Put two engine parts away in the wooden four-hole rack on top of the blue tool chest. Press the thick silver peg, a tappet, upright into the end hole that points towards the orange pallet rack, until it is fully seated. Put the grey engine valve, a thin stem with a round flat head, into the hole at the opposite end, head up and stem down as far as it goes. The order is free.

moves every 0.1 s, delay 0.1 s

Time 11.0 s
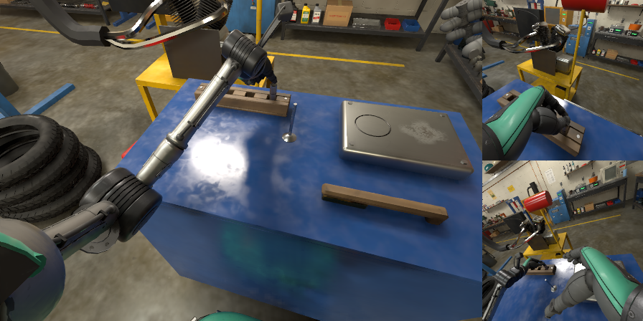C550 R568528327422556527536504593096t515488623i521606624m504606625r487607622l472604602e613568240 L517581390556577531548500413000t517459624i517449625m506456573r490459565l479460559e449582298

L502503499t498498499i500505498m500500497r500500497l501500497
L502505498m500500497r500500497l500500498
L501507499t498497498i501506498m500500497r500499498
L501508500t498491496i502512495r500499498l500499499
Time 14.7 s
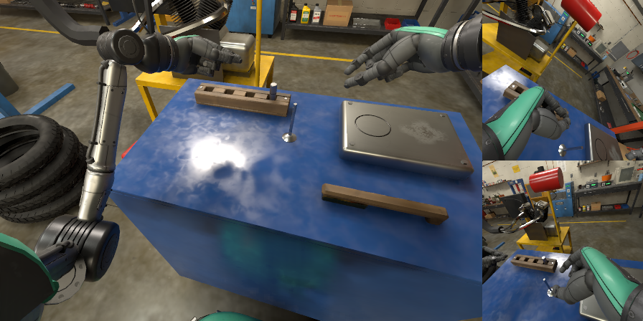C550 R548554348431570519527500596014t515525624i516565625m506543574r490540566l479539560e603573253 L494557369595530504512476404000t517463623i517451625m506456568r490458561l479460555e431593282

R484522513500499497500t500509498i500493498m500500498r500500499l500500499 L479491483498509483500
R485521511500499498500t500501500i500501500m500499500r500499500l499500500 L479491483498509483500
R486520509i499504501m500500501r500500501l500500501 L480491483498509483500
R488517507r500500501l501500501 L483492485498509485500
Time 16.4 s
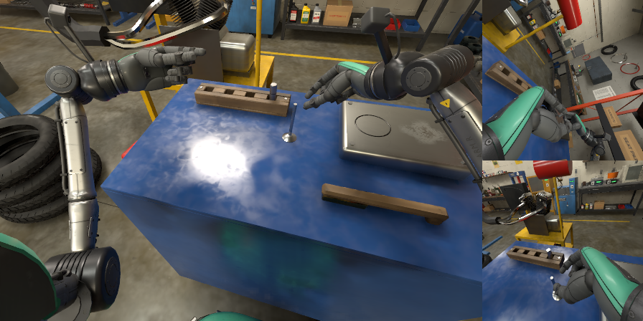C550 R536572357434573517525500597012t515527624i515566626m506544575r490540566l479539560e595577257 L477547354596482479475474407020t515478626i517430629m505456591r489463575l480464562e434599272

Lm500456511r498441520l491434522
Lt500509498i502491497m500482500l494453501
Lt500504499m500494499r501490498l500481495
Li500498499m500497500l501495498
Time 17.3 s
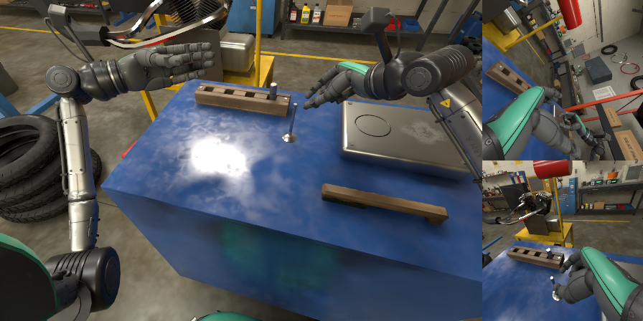C550 R536572357434573517525500597012t515527624i515566626m506544575r490540566l479539560e595577257 L477547354596482479475474407096t515513623i521394624m504394626r487393621l472396602e434599272

R493522503
R492523504
R491523504
R493519503
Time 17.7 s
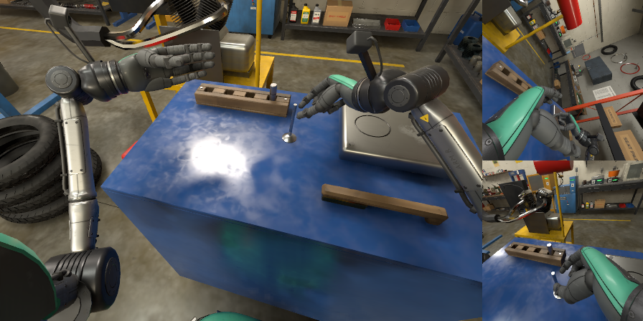C550 R533580358434574517525500597012t515527624i515566626m506544575r490540566l479539560e593580256 L477547354596482479475474407096t515513623i521394624m504394626r487393621l472396602e434599272

R495516502
R496511501
hold
R499502500
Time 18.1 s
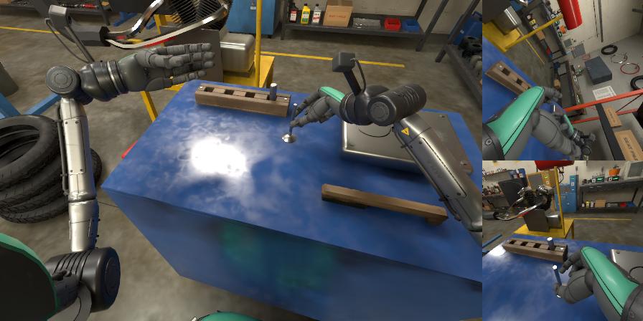C550 R531587359434573517525500597012t515527624i515566626m506544575r490540566l479539560e591582255 L477547354596482479475474407096t515513623i521394624m504394626r487393621l472396602e434599272

R500500500
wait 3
Ri500498500
Rt500504501i501494500
hold
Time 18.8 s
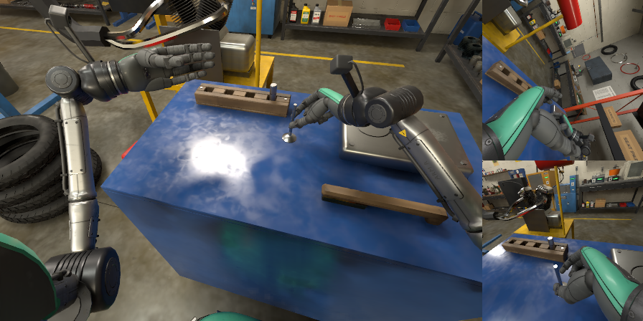C550 R530588359434573517525500597012t515527624i515565626m506544575r490540566l479539560e591583255 L477547354596482479475474407096t515513623i521394624m504394626r487393621l472396602e434599272

Rt500504500i501494500
Rt499506500i500494500
Ri500494500
Rt500505500i501494500
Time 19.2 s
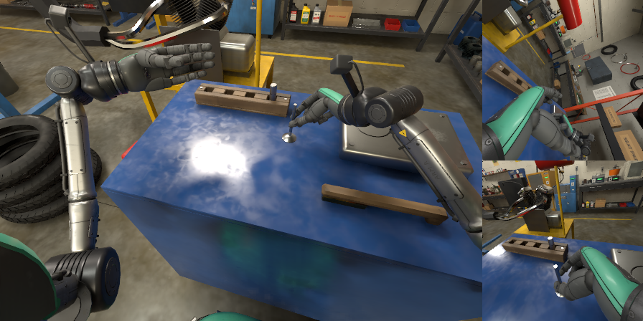C550 R530588359434573517525500597003t515532625i516558626m506544575r490540566l479539560e591583255 L477547354596482479475474407096t515513623i521394624m504394626r487393621l472396602e434599272

Rt501506500i501495500
Rt501507498i501492497m500500499r500500499l500500499
Rt501515494i502484493m500500497r500500497l500500498
Rt502523490i504477489l501500497
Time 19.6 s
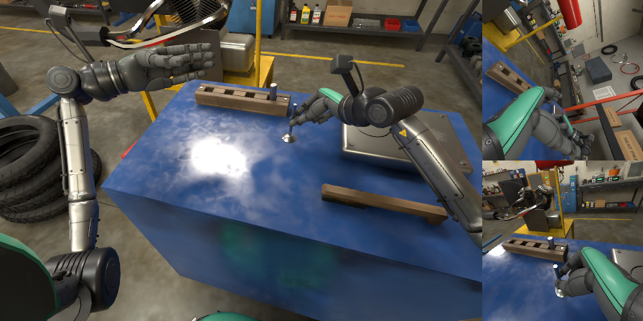C550 R530588359434573517525500597000t515536625i516554626m506544575r490540566l479539560e591583255 L477547354596482479475474407096t515513623i521394624m504394626r487393621l472396602e434599272

Rt503523490m500500497r500500497
Rt503523491m500500497r500500497l501500497
Ri504477489m500500497r500500497
Rm500500497r500500497l500500498
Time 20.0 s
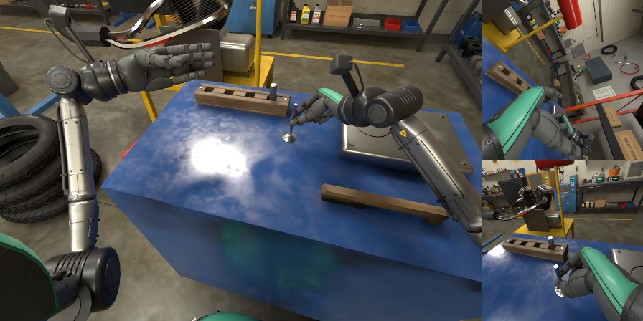C550 R530588359434574517525500597000t514537624i517553626m506544571r490540562l479539556e591583255 L477547354596482479475474407096t515513623i521394624m504394626r487393621l472396602e434599272

Rm500500497r500500497l500500498
R499499500 Lt500493502i500505502m500502500r500502500l500501501
R500491500500500503500t504523491m500500497r500501498l500501498 Lt500486502i500513502m500507500r500508500l501505503
R501481500501501507500 Lt500483501i500516501m500511499r500512500l501508504
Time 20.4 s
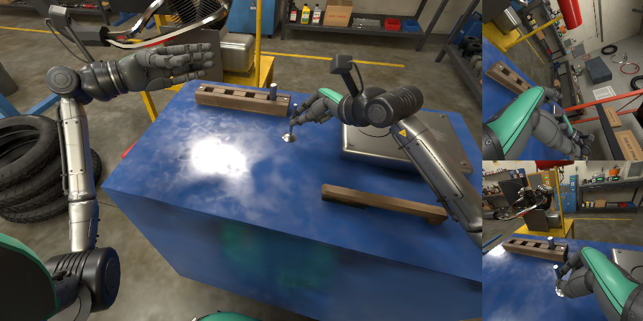C550 R530588359434573517525500597000t514537624i517553626m506544567r490540559l479539553e591583255 L477547354596482479475474407096t515509624i521396625m504395626r487395622l472397603e434599272

R503474498501503511500m500500497 Lt500487500m500511500r500512500l500508504
R503474495500504515500m500501498r499501499l500501499e499506494 Lt500495500i500509500m500512500r500512500l500508504
R504478493500504518500 Lt499495500i500505500m500511500r500505500l500508503
R504482492500504519500 Lt500495500i500501500m500499500r500506500l500507502
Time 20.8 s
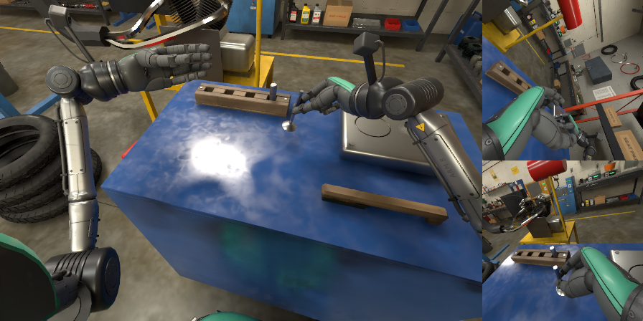C550 R531577358423561520529505596000t514537624i517553626m506545563r490541557l478541552e591583254 L477547354596482479475474407067t515494624i521413626m504410625r487410622l472407608e434599272

R505485492500504519500t505523491m500500499r500501499l500501499 Lt500489500i500503500m500498500r500504500l500505501
R505487491500504520500 Lt501500500i501500500m500501500
R505488490500504520500 Lt500496500i500504500m500505500
R504489490500505520500 Lt500504500i500501500m500505500
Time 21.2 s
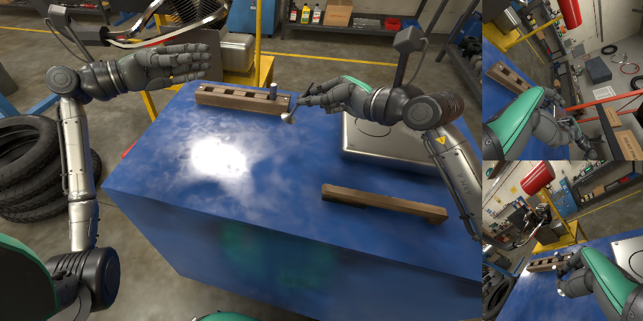C550 R532570355411538525532513594000t514537624i517553626m506545563r490542556l478542551e591587248 L477547354596482479475474407059t516488624i521415626m504412625r487415622l472414609e434599272

R504490490500505520500e490515482
R504490491501504520500e487516482 L501500499i500499500
R503490491501504520500 L507500498
R503490490500504519500 L515500496
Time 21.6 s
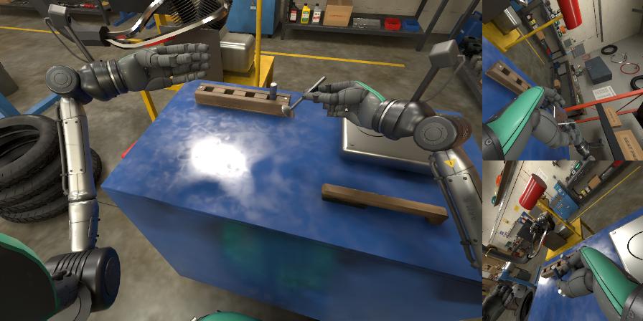C550 R534565351406512531533522592000t514537624i517553626m506545562r490542556l478542551e587593240 L477547354596482479475474407059t515490624i521416626m504415625r487415622l472414609e434599272

R503491490500504519500 L521499494
R503491490500504520500 L523499493e503503494
R503491490500505520500 L524499493e496502493
R503490490501505520500 L523499493e496502494
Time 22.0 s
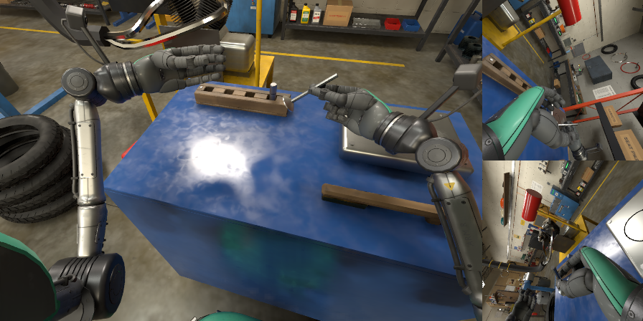C550 R535561348408486537531532590000t514537624i517553626m506545562r490542556l478542551e582598233 L486547352596482479475474407059t515490624i521416626m504415625r487415622l472414609e436600270

R502490490501504520500 L522500493
R502490490500504520500 L523500493
R502490490500504520500e484507484 L524499493e502501496
R502491490501505519500t506523491r500501500e488505484 L524500493e494500497
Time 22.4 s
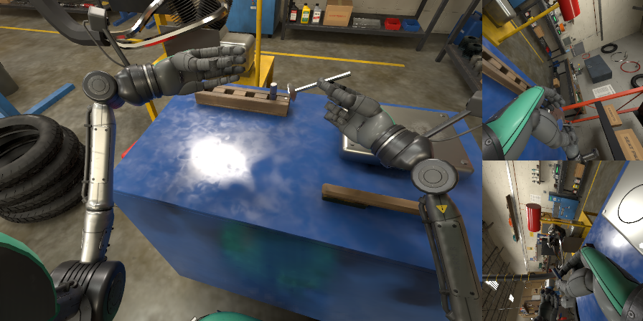C550 R537556344418461542526540588000t514537624i517553626m506545562r490542556l478542551e574603226 L496547349596482479475474407059t515490624i521416626m504415625r487415622l472414609e436601268

R501490490501504519500e489504485 L523500493e495500498
R501491491500504519500e487504487 L522500494499500500500
R501491492500504518500e488503489 L522499494
R501492492500503515500e489503490 L523500494
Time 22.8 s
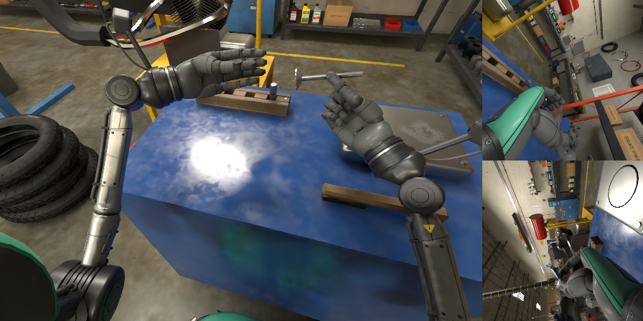C550 R538551340434441547520546586000t515537624i517553626m506545562r490543556l478542551e569605220 L505547347596482479475474407059t515490624i521416626m504415625r487415622l472414609e435601267

R501492493501502513500e488502492 L522500493e502501499
R500494495501502510500e488502494 L519500494e493498501
R499496497500502506500e492501496 L512500496e491498502
R499499499500501503500e497501498 Le496499501
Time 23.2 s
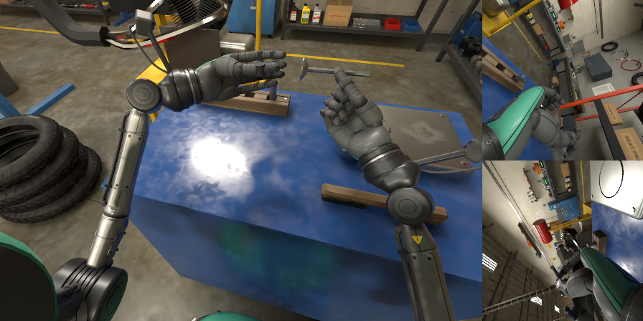C550 R539549338447431549515549586000t515537624i517553626m506545562r490543556l478542551e564606216 L514547344596482479475474407059t515490624i521416626m504415625r487415622l472414609e436601267

R500500500e499500500
hold
hold
L504499498501502502500t500498500i500501500m500502500r500502500l500501500
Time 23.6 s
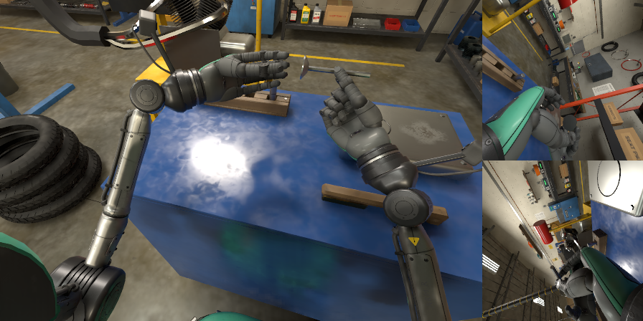C550 R539549338448430549515549586000t515537624i517553626m506545562r490543556l478542551e563606216 L514547344596482479475474407059t515490624i521416626m504415625r487415622l472414609e435601268

L509499497502504505500m500501500r500504500l500504500
L513498495502505507500t500492500i500504500m500502500r500504500
L516498495502505508500t500499500i500500499m499500500
L519499494t500494500i500503500m500503500
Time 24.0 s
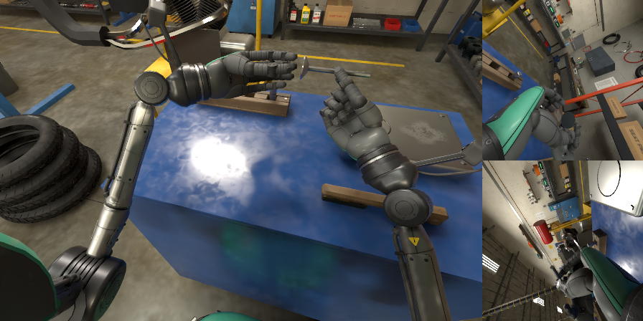C550 R539549338448430549515549586000t515537624i517553626m506545562r490543556l478542551e563606216 L518547343596489474472474408053t515486624i521418625m504417625r487419622l472417609e435599271

L520499494501501502500t500501500i500501500
L521500493t500496500i500503501m500501500
L521499494t500502500i500501500m500501500
L518500495
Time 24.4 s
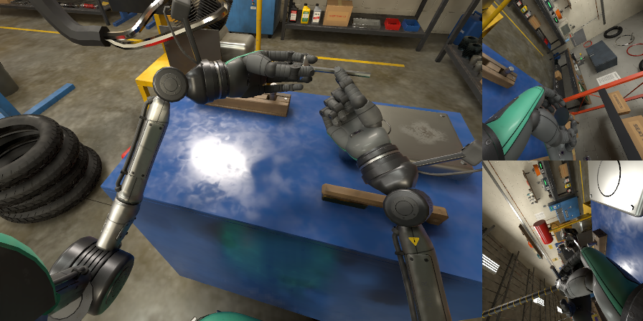C550 R539549338448430549515549586000t515537624i517553626m506545562r490543556l478542551e563606216 L527547340596493472471474408049t515484625i521420626m504419625r487419622l472418609e437598275

L514500496i500499500
L508500497i500499500
hold
hold
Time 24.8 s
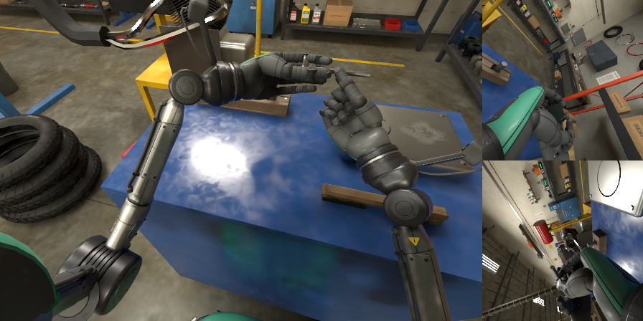C550 R539549338448430549515549586000t515537624i517553626m506545562r490543556l478542551e563606216 L532547339596493472471474408051t515486624i521420626m504420625r487419622l472418609e441599275

hold
Lt500495500i500505500m500505500r500505500l500504500
hold
Rt507523491i504478490 Lt500495500i500505500m500505500r500505500l500504500
Lt500496500i500505500m500505500r500505500l500504500
Lt500496500i500505500m500505500r500505500l500504500
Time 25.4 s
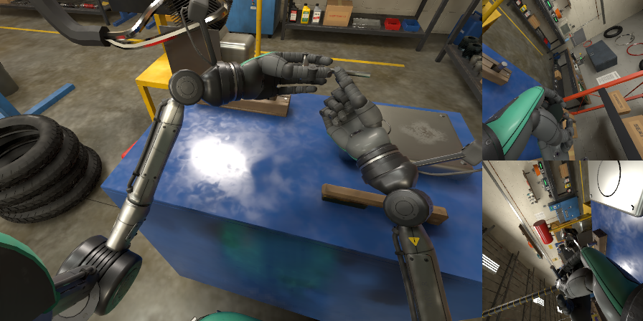C550 R539549338448430549515549586000t515537624i517553626m506545562r490543556l478542551e563606216 L532547339596493472471474408042t515482625i521425625m504424625r487424622l472422609e441599275

Lt500496500i500505500m500505500r500505500l500504500
Lt500496500i500505500m500505500r500505500l500505500
Rt503522491 Lt500495500i500505500m500505500r500505500l500505500
Lt499495500i500505500m500505500r500505500l501505500
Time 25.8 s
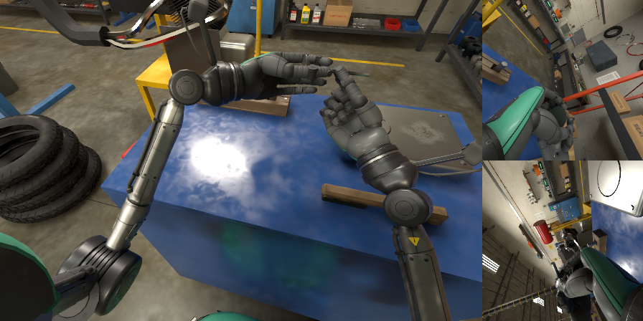C550 R539549338448430549515549586000t517538624i516554626m506545562r490543556l478542551e563606216 L532547339596493472471474408031t516477625i521431626m504431625r487430622l472427609e441599275

Lt499495500i500506500m500505500r500505500l501506500
Lt500495500i500506500m500505500r500505500l500505500
Lt500500499i500506500m500505500r500505500l500505500
Lt500502500i500506500m500505500r500505500l500505500
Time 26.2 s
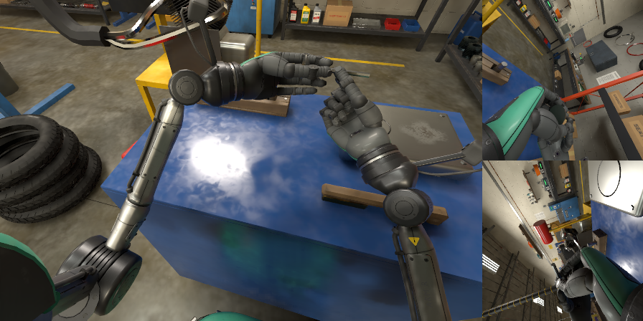C550 R539549338448430549515549586000t516538624i516554626m506545562r490543556l478542551e563606216 L532547339596493472471474408019t515472625i521438626m504437625r487437622l473434609e441599275

Lt500502500i500506500m500505500r500505500l500506500
Li500506500m500506500r500505500l500506500
Li500506500m500506500r500505500l500506500
Li500503500m500506500r500505500l500506500
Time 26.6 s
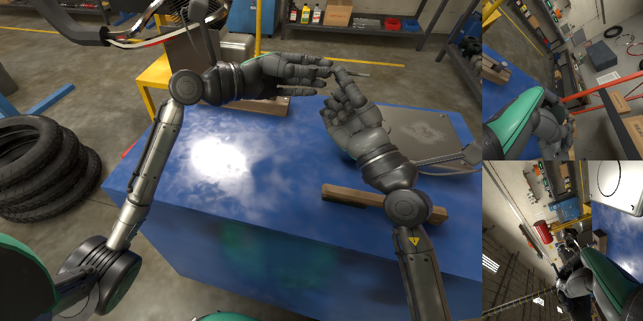C550 R539549338448430549515549586000t516538624i516554626m506545562r490543556l478542551e563606216 L532547339596493472471474408014t515473625i521445626m504444626r487443622l472441610e441599275

Lt501493499i500504498m500500499r500507500l500507500
Lt501486497i499507497m500499499
Rt503522491i505476489 Lt502481495i499507496m500500498
Lm500502499
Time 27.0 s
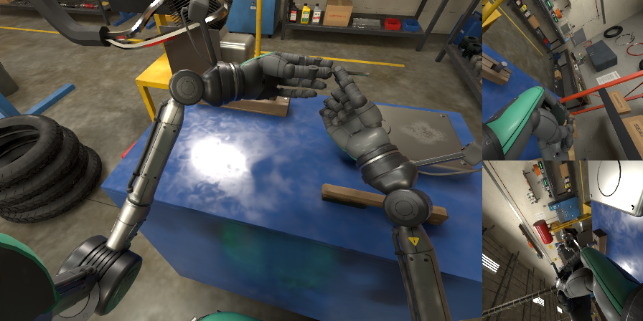C550 R539549338448430549515549586000t516538624i516554626m506545562r490543556l478542551e563606216 L532547339596493472471474408013t514475625i521447626m504447625r487450622l472449610e441599275

L500500500i500508496
Lt501492499i500508497m500505498r500501500
Lt501495499
Li499508497
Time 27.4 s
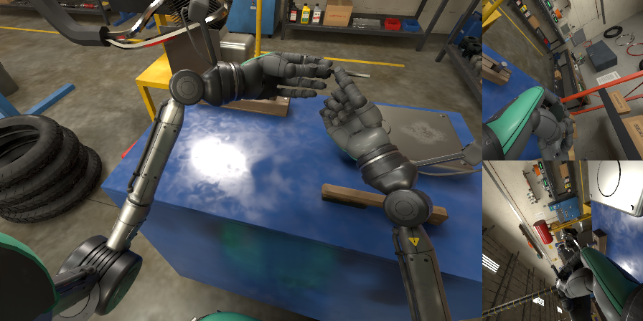C550 R539549338448430549515549586000t515537624i516553626m506545562r490543556l478542551e563606216 L532547339596493472471474408001t515464622i522449625m504447624r487452622l472450610e441599275

Rt502512496i502488495 Lt501492498
Rt500501500i500500501
Rt500499500i500501500
Rt501499500i500501500
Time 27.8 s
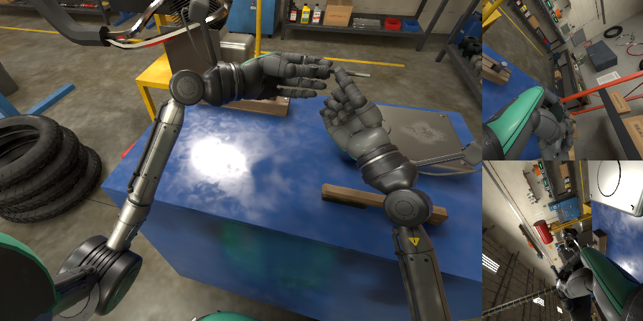C550 R539549338448430549515549586000t515536625i516554626m506545562r490543556l478542551e563606216 L532547339596493472471474408000t515464622i522450625m504449624r487452622l472450610e441599275

Rt501499500i500503500
Rt501499499i499508501 Lt502492498i499508497
Rt500493499i498514499m500499504r500499502l500499503
Rt501489499i498518499m500499506r500498506 Lt502491498
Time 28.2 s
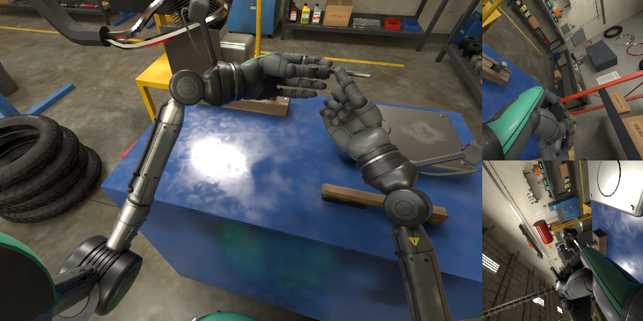C550 R539549338448430549515549586001t515533625i516554626m506545562r490543556l478542551e563606216 L532547339596493472471474408000t515464622i522450624m504450623r487452622l472450610e441599275

Rt500492500i499512499m500499508r500499505l501498506
Rt500498500i500504499m500500503l500499503
Rt500502500i500498500m500500502r500500502l500500503
Rm500500502r500500502l500500502
